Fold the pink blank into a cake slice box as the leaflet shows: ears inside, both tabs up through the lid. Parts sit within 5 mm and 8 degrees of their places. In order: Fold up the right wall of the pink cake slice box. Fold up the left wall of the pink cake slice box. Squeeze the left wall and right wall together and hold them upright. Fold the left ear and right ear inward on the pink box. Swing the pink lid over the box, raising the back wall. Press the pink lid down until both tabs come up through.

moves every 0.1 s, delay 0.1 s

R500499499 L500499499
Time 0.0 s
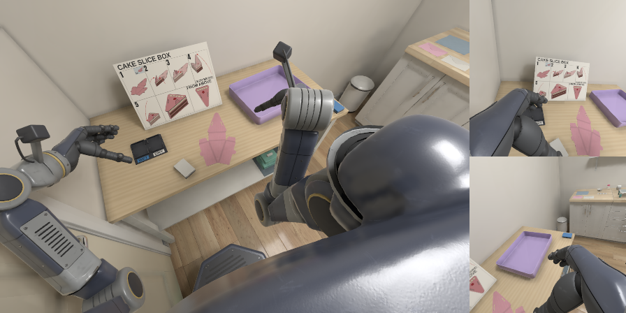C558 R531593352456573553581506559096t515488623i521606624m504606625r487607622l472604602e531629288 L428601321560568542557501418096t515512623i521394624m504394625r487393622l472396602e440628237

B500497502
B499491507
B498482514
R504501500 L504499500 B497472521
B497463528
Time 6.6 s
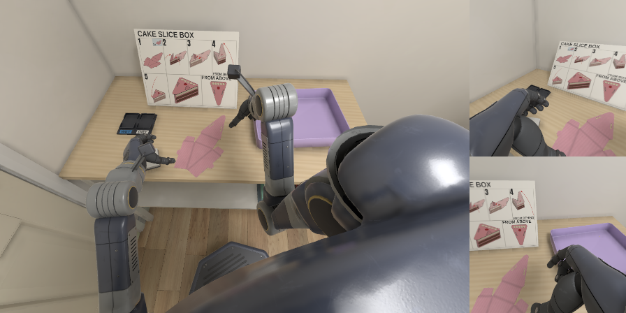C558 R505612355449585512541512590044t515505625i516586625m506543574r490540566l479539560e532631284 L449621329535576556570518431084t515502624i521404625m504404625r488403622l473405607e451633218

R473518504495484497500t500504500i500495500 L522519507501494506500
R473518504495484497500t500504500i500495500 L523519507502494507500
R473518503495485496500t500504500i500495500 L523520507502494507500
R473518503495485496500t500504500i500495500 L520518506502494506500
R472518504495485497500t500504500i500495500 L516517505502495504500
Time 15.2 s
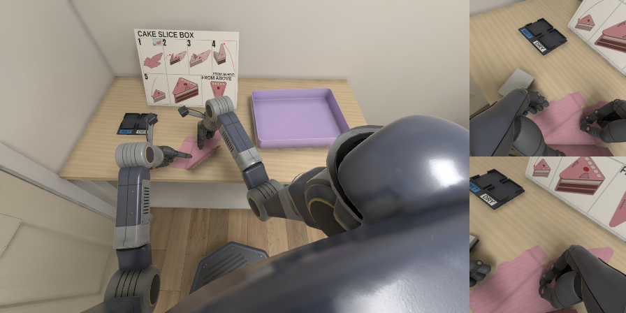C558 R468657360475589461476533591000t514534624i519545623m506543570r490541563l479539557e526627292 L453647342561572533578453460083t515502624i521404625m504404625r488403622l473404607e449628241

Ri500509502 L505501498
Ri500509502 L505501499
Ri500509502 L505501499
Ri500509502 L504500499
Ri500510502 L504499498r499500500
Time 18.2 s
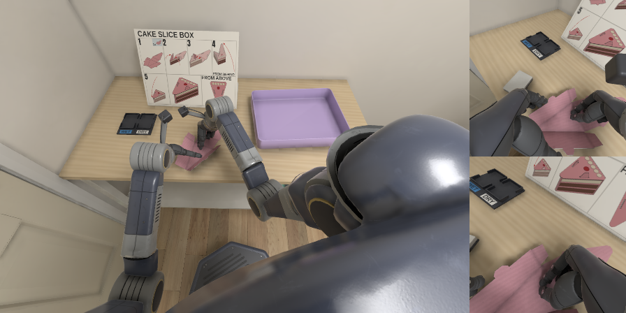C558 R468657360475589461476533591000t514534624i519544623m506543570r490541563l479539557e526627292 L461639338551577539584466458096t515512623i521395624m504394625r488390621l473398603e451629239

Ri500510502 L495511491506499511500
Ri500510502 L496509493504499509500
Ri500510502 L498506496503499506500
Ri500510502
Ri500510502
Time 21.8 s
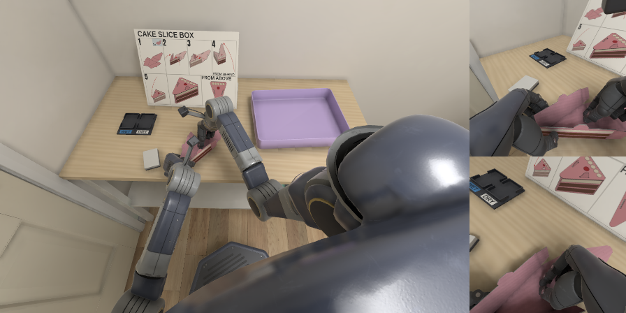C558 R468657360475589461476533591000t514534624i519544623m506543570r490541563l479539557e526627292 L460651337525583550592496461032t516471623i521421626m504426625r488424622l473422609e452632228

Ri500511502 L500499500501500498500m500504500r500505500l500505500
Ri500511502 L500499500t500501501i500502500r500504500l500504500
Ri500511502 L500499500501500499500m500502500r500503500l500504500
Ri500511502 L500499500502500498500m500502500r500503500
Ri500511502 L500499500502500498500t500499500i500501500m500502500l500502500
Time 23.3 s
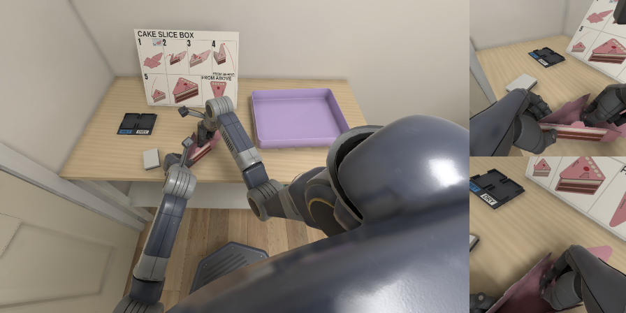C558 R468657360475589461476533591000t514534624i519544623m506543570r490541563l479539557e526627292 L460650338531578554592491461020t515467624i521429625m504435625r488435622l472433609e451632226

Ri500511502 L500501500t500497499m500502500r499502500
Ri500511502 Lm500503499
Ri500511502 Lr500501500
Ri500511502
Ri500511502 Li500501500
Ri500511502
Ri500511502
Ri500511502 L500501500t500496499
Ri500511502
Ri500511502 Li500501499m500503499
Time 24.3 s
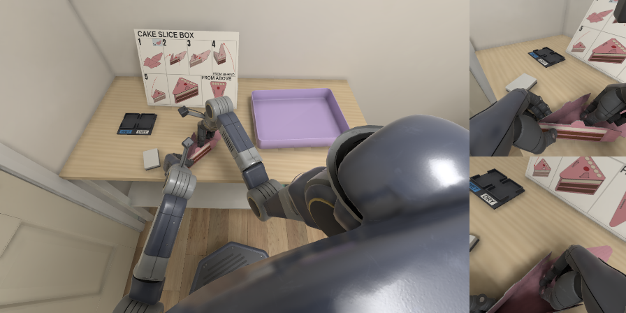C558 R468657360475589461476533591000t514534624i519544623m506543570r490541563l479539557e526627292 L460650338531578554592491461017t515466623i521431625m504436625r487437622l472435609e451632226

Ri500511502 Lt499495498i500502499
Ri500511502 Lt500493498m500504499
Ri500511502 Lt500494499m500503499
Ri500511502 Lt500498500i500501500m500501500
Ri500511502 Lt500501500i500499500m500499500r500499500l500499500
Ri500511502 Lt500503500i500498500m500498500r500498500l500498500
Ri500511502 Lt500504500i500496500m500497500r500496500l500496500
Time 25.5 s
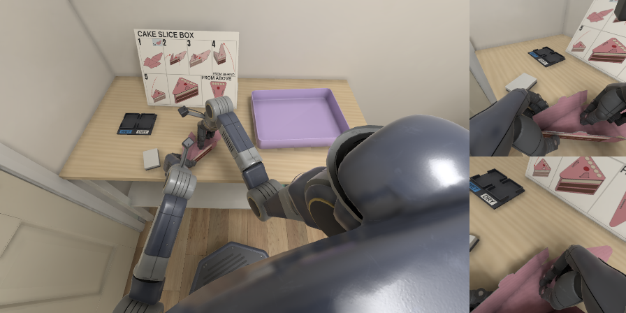C558 R468657360475589461476533591000t513534624i519544623m506543570r490541563l479539557e526627292 L460651338531578554592491461044t515481624i521420625m504424625r487425622l472422610e451632226

Ri500511502 Lt500499500
Ri500511502
Ri500511502 Li500505500
Ri500511502
Ri500511502
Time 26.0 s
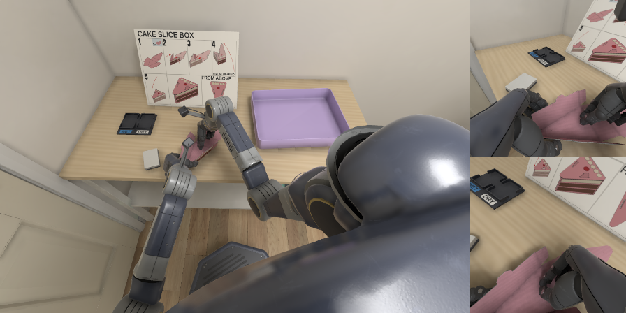C558 R468657360475589461476533591000t513534624i519544623m506543570r490541563l479539557e526627292 L460651338531578554592491461050t515485624i521418625m504422625r487421622l472420609e451632226

Ri500511502 Lt500494500i500501500m500502500r500504500l500503500
Ri500511502 L500500497t501489499i500502500m500503500
Ri500511502 L499499494t501485497i500505499m500504499r500501500l500501500
Ri500511502 L499499494t501489498r500502500l500502500
Ri500511502 Lt500491498i500506499m500505499r500505500l500505500
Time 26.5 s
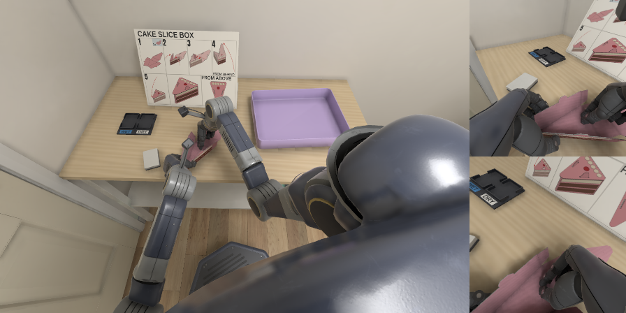C558 R468657360475589461476533591000t513534624i519544623m506543570r490541563l479539557e526627292 L460651337531578554592491461037t516475624i521423625m504425625r487425622l472423609e451632225

Ri500511502 L501499500i500505500
Ri500511502 Lt500499500i500503500m500503500r500504500l500504500
Ri500511502 Lt500503501i500500501m500502501r500503500l500503500
Ri500511502 L500500501r500503500l500503500
Ri500511502 Lt500501501i500501500
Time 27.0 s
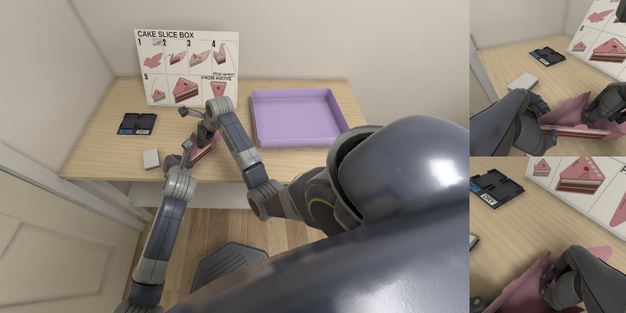C558 R468657360475589461476533591000t513534624i519544623m506543570r490541563l479539557e526627292 L460650336531578554592491461025t516469622i521428625m504430624r487430622l472428609e451632225

Ri500511502 L501500501m500502500r500502500l501502500
Ri500511502 Lt500498500i500503499r500502500
Ri500511502 L501499501l500502500
Ri500511502 Lt500498500m500501500
Ri500511502 Lm500501500r500501500
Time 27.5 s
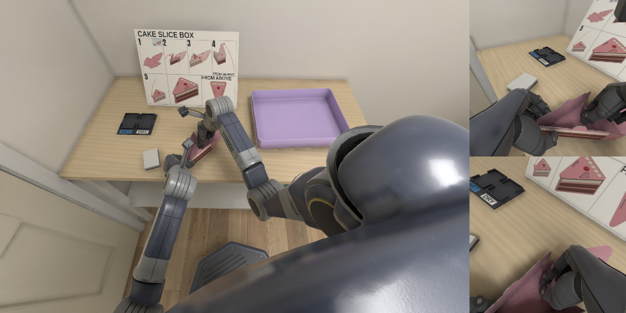C558 R468657360475589461476533591000t513534624i519544623m506543570r490541563l479539557e526627292 L460650337531578554592491461025t515470623i520429625m504432625r487434622l473431609e451632226

Ri500511502 L501500501l500501500
Ri500511502 Lt500498500i500502500m500502500r500501500
Ri500511502 Lr500501500l500501500
Ri500511502 Lr500501500l500501500
Ri500511502 L500501500t501498500i500502501m500502500r500502500l500502500
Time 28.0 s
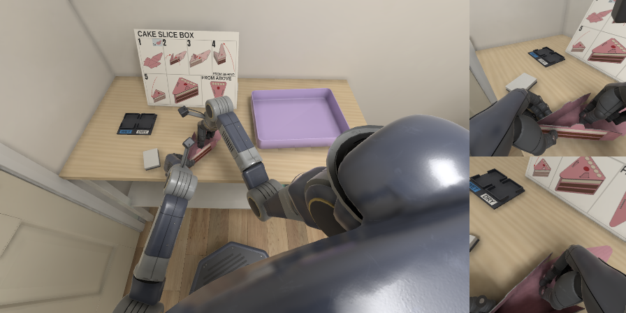C558 R468657360475589461476533591000t513534624i519544623m506543570r490541563l479539557e526627292 L461650338531578554592491461021t515468623i520431625m504433625r487435622l472433609e451632226

Ri500511502 Li500502500
Ri500511502 Lm500502500r500502500
Ri500511502 Lt500497499i500502499m500502499l500502500
Ri500511502 Lt500495499i500502500
Ri500511502 Lt501494498i500503499m500503499
Ri500511502 Li500503500
R500505496t500504498i500510501 Lr500501500
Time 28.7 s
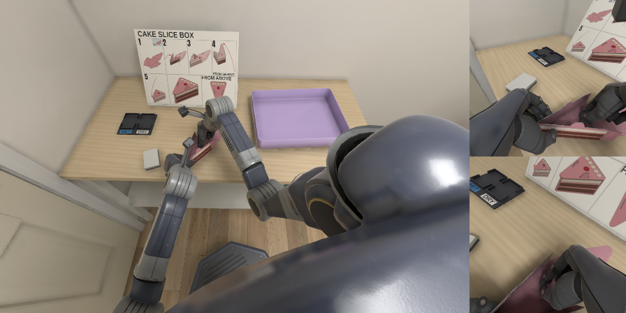C558 R468657360475589461476533591000t513534624i519544623m506543570r490541563l479539557e526627292 L461651338531578554592491461018t515467623i520433625m504435625r487437622l472436609e451632226

R500500496m500500499r499500499l500500499 Lt501494499i500503500
R500494496m500501498r499500498 Li500504499
R500487497t500505499i500503501 Lt501493498
R500482498t501510497i501493498m500500498r500501498l501501498 Lt500492498i500504499m500503500
R500481499t502512497i501489497m500500497r500501497l501501498 Lt500491497m500503499
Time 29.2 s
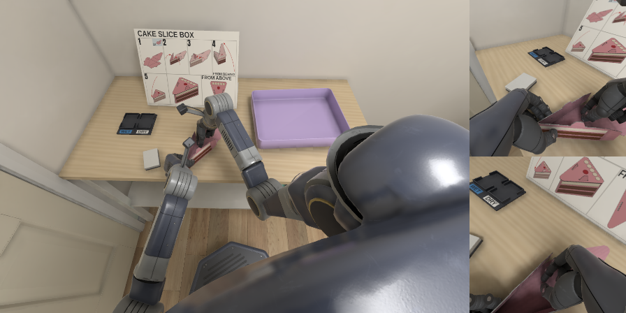C558 R469653359475588460476534591000t514539622i519553624m506544569r490541561l478540556e526627292 L461650338531578554592491461017t516466624i521433625m504435625r487438622l472437609e452632226

R500480500501498500500t500492502i498506502m500499506r500499505l501499504 Lt500490497i500505499m500504499r500502500l501501500
R501481501503493501500t500492502i497505502m500500507 Li500506499
R503484502505488503500t500494502 Lm500504499
R503487504506485504500i499500500 Lr501502499
R503489504506483503500t501500501i500498500
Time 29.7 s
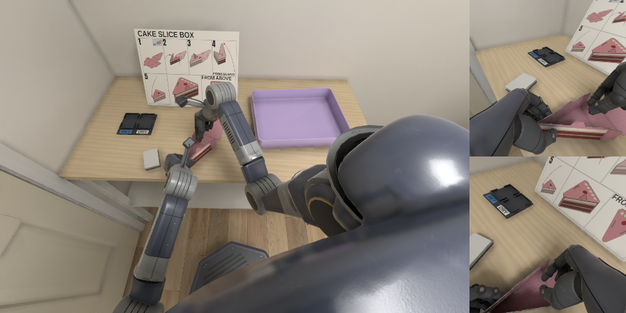C558 R469643360478590462464528589000t513535624i518555626m506544574r490540565l479539559e525626296 L461650338531578554592491461016t516466623i521434625m504436625r487439622l473437609e452632226

R503492504506483503500t501502500
R504496503506483504500t501503500i500498500
R504498503507483504500t500504500i499498499
R504498503507484503500t500496500i498506500
R504498503507484503500t501487500i498517500
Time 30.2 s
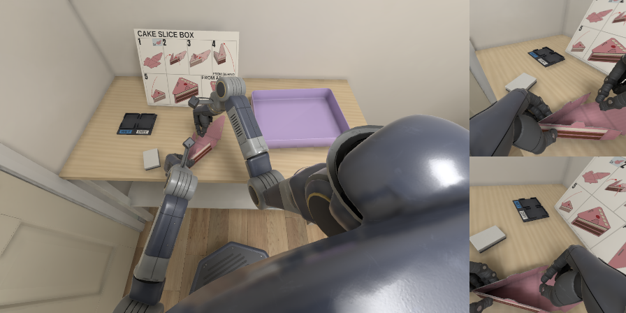C558 R471641363484593467435515574000t514538624i517552626m506544574r490540566l479539559e526625298 L461650338531578554592491461016t516466624i521434625m504436625r488439622l473437609e452632226

R504498503506483503500t500479500i498524500
R504499504506483503500t500475500i499527500
R504499503506484504500t500473500i499527500
R503499502505487503500t500473500i500526499
R502499501504491502500t500478498i500520497
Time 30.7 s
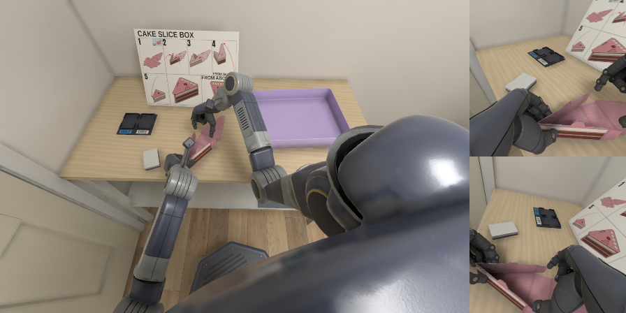C558 R474640365487596474414502552047t515505625i515590626m506544574r490540566l479539559e528623302 L461650338531578554592491461016t516466624i521434625m504436625r488439622l473437609e452632226

R501499500
Rt501495499
hold
hold
R499506498500499500500
R499514498
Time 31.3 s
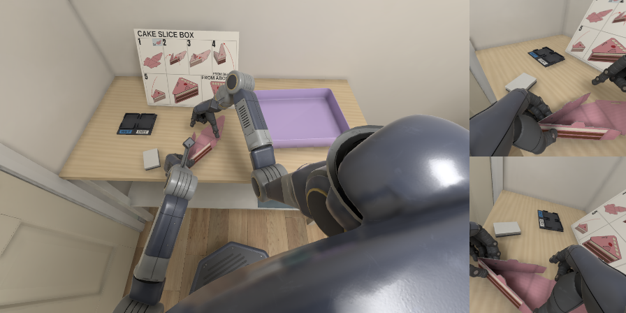C558 R474640366487596476412500547070t515488623i515602625m506544574r490540566l479539559e528623303 L461650338531578554592491461016t516466624i521434625m504436625r488439622l473437609e452632226

R499519498500499500500
R499520497t500504501i500496500
R499516497t500512501i500489500
R499510498t500513501i500494500
R500504499t499513500i500506498
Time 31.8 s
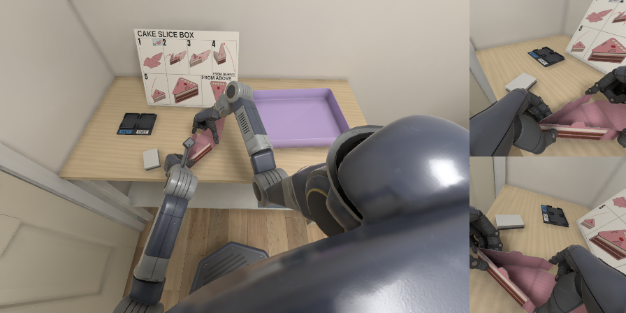C558 R473649365488596475411500545062t515493624i515596626m506544574r490540566l479539559e529625300 L461650338531578554592491461016t516466624i521434625m504436625r488439622l473437609e452632226

R500501499t499501500i500502500 Lt500489497m501504499r499500500l500501500
Rt500504501i500494501m500500498r500501499l500501499
Rt500508502i500486502m500500497r500500497l500500497
Rt501513501m500500497l501500497
Rt501513500i501491500m500500497r500500497l501500497 Lr501502499
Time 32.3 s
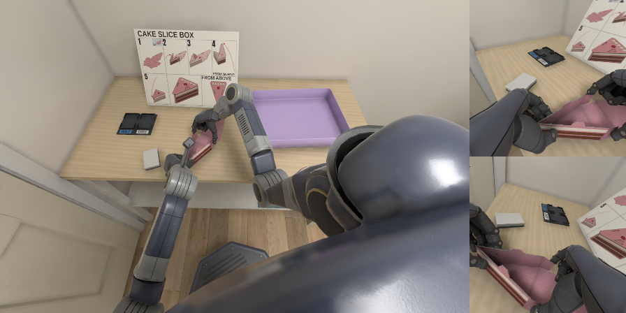C558 R473651365488596475411500546050t515502625i515592626m506544573r490540564l479539558e529625300 L461650338531578554592491461016t516466624i521434625m505436625r487439622l473438609e452632226

Rt500509500m500500497r500500497
Rt500508499i501494499m500500497l500500498
Rt500509499i500491499m500500497r500501497l500500498
Rt501510498i500490499m500500497l500501498 Lr500501500
Rt501512498i500487498m500500497r500501497l500501498
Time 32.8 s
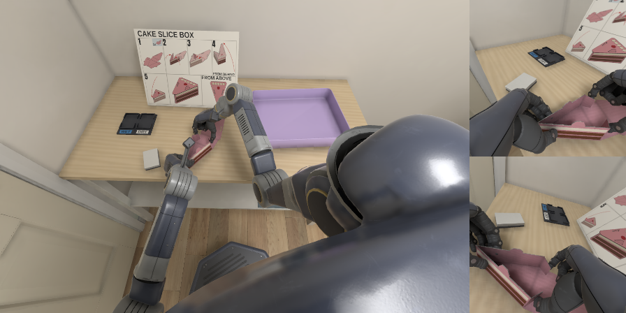C558 R473651365488596475411500546031t515516625i516581626m506544568r490540560l479539554e530625300 L461650338531578554592491461016t516466624i521434625m505436625r488439621l473438609e452632226

Rt501513498i501487498m500500497
Ri501488498m500500497r500501498l500501498
Rm500501498
Rt500501500i500498500r500501499l500501499
R499499498t500499501i500501501m500500501r500501500l500500501
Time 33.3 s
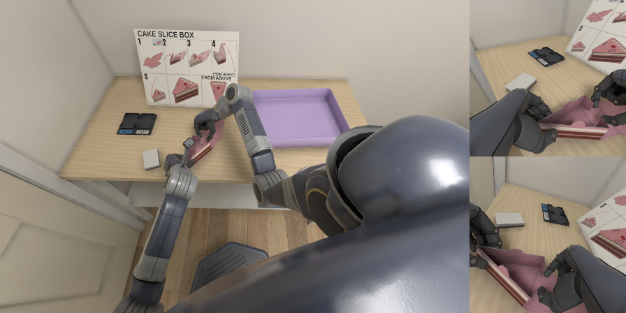C558 R473651365488596475411500546008t516531623i516563623m506544563r490542557l478541551e530625300 L461650338531578554592491461016t516466624i521434625m505436625r488439622l473438609e452632226

Rt499498501i499502501m500499502r500500502l501500502
R499500498t500498501m500499503
R498499497m500500503r500500502l501499502
R498498497r500500502
R498498496t500499500i500501500m500500502l500499502
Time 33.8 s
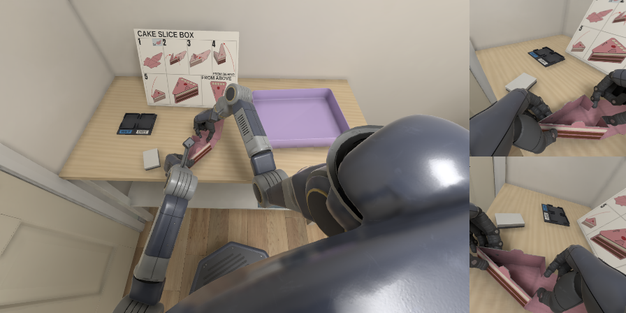C558 R473650364488596475411500546010t515529624i515565624m506544566r490542559l479541553e529625299 L461650338531578554592491461016t516466624i521434625m505436625r488439622l473438609e452632226

R498498495t500498500i500501500m500500503r500499502
R498497494i500502500r500499502l500500502
R497497493m500500503r500499502
R497497492t501498500r500500502l500500502
R497498493i500501501m500500502
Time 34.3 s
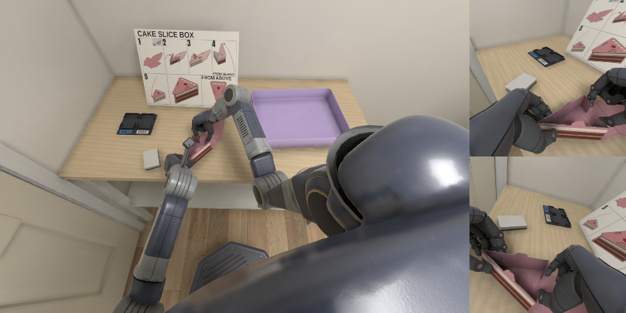C558 R471650362488596475411500546013t514527624i515567624m506544569r490541562l478540556e529626298 L461650337531578554592491461016t516466624i521434625m505436625r488439622l473438609e452632226

R497499493m500500502r500500502
R497499493t501502500i500498500m500500501r500500501
R498500494t501501500r500500499
R499500496i500499500m500500499
Rt501498500i500501500
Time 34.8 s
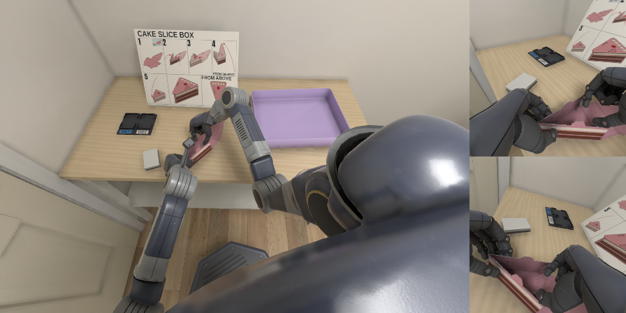C558 R470649359488596475411500546012t515528624i515567625m506543571r490541564l478540557e530626296 L461651337531578554592491461016t516466624i521434625m505436625r488439622l473438609e452632226

Rr500500501
Rt500498501m500500501
hold
R501497501
R502494503i500502500m500500501l501499501
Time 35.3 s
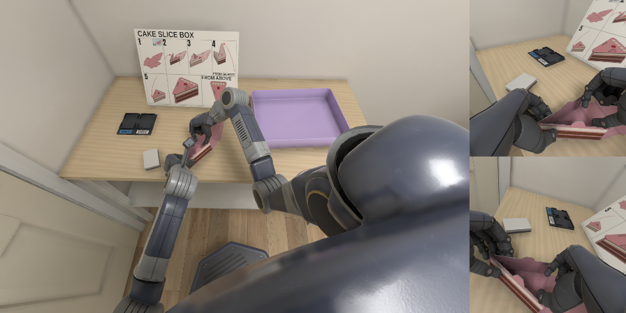C558 R470649359488596475411500546013t515527624i516566625m506543571r490541564l478540557e530626296 L461650338531578554592491461016t516466624i521434625m505436625r488439622l473438609e452632226

R503490505r500500501
R504487507501500500500t500499500
R507488508503500502500t500497500i499502501m500500501
R510491509506500505500t500495500i499505501m500500502r500500501l500500501
R515491513509500509500t500494500i499506500r500500502
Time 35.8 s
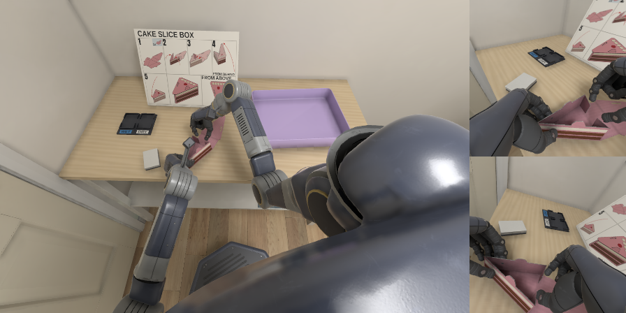C558 R472644362486596477411498545016t515525624i515569625m506543572r491541564l479539558e529625299 L461650338531578554592491461016t516466624i521434625m505436625r488439622l473438609e452632226

R520490518512500512500t500495500i500505500l500500501
R521492521513501512500
R521496523513501512500i500501500
R520500526513501512500
R520503528513501512500
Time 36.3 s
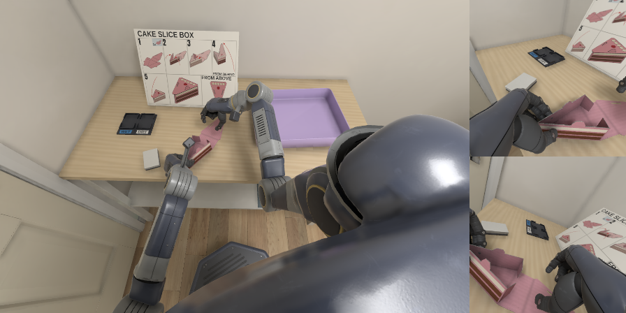C558 R481640374466594498415470543025t515519624i515575626m506543574r491541566l479539559e534627296 L461650338531578554592491461016t516466624i521434625m505436625r488439622l473438609e452632226

R520504528512501512500
R519505528512501512500
R517508526512500511500 Lt500489496m500505498r499500500
R515511523511500510500
R510515514507501506500
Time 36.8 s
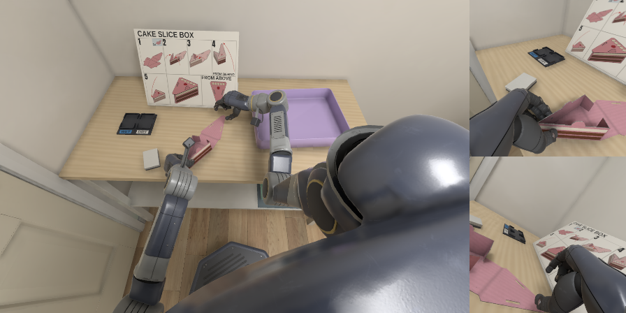C558 R491643391446582519425443533026t515519624i515575625m506543574r491541566l479539559e536626300 L461650338531578554592491461016t516466624i521434625m505436625r487439622l473438609e451632226

R504516505504501502500
R501510500
R500503499500500500500
Lr501502499
hold
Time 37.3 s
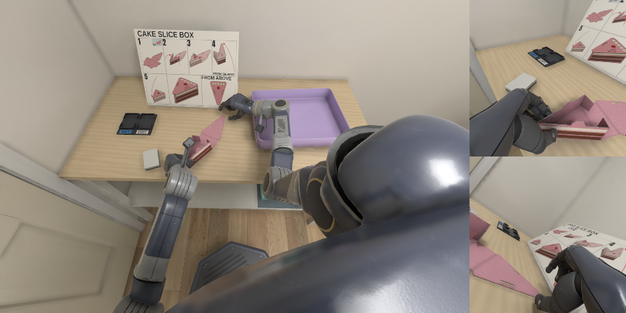C558 R494649395441577525429436530026t515519624i515575625m506543574r491541566l479539559e536625302 L461651338531578554592491461016t516466624i521434625m505436625r487439622l473438609e452632226

hold
R500501498 L499497498502500499500
R500503498 L499493497504500498500r500501500
R498502499 L499491497505500498500
R494500501 L499492497505500498500
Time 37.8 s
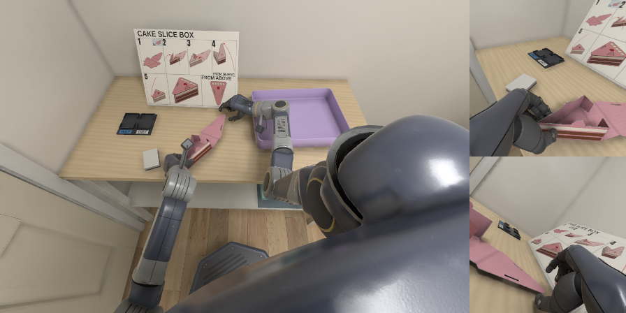C558 R494650395441577525429436530026t515519624i515575625m506543574r491541566l479539559e536625302 L461649337532576557591491460016t516466623i521434625m504437625r487440621l473438609e451632224

R487499504 L499495497504500498500
R483499507 L499497498
R483499507
R487497505 L500500500
R492487501 L501504500497500501500
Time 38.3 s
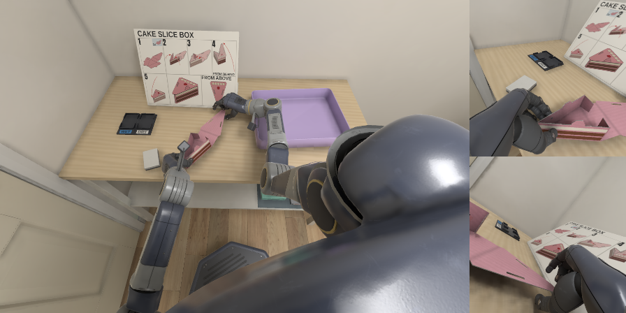C558 R487650398441577525429436530026t515519624i515575625m506543574r491541566l479539559e535623305 L461647337533573560591491460016t516466623i521434625m504437625r487440621l473438609e451633222

R496478496499500499500 L501507500495500502500
R496472491498499499500 L501506501496500502500
R494468488497497500500 L500504500497500502500
R493467487496496500500 L500503499
R494469488496497500500 L500502500498500501500
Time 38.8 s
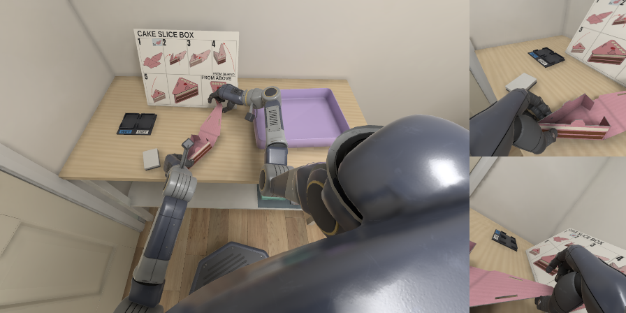C558 R483637395441578520428438530026t515519624i515575625m506543574r491541566l479539559e534623304 L461650337531577555592491461016t516466623i521434625m504437625r487440621l473438609e451632225

R497481492497498501500 L500502500
R499494497 L500502499
hold
hold
R496489490498498501500
